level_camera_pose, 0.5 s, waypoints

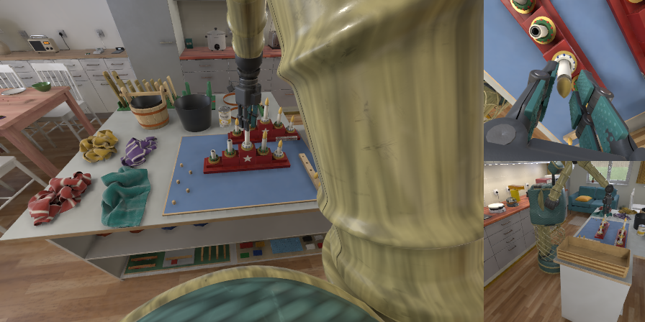R 22 357 605, 0 100 0, 73 0 69, 27. Base. Head -20 43. Camera 593, 0 68 73, 100 0 0
R506589401500600500573500569027 B500500500 E500500

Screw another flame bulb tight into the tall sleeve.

R506590401500600500534500594027
